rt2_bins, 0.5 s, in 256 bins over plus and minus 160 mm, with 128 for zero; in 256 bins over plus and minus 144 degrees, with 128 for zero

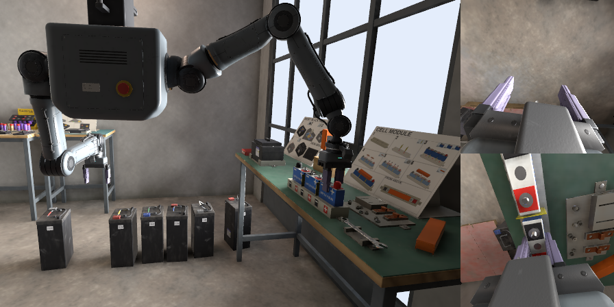R -92 -723 902, 0 1 -100, 14 -99 -1, 32. L 454 259 751, 0 0 -100, 0 -100 0, 94. Base. Camera -952 -314 1175, 98 -7 -19, -7 -100 3

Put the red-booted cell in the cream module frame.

0 128 128 128 128 128 128 137 128 128 128 128 128 128 0 128 128 128
